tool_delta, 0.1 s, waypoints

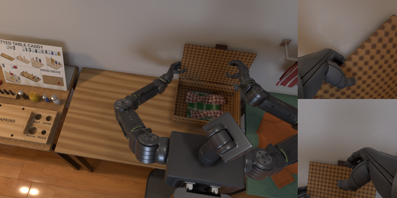R 386 973 656, -49 66 57, 35 -45 82, 40, tips 13 13 104, 17 66 105, 4 65 105, -10 66 102, -23 68 92. L 217 1209 825, 98 1 17, 17 -2 -98, 25, tips 13 -21 105, 18 -58 106, 3 -61 106, -11 -57 102, -23 -59 92. Base. Camera 1420, 1 89 45, 100 -1 0

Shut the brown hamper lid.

R500500500500500500501t500500500i500500500m500501500r500500500l500500500 L500510497500503510498t500500500i500501500m500504500r500500500l500500500 B500500500
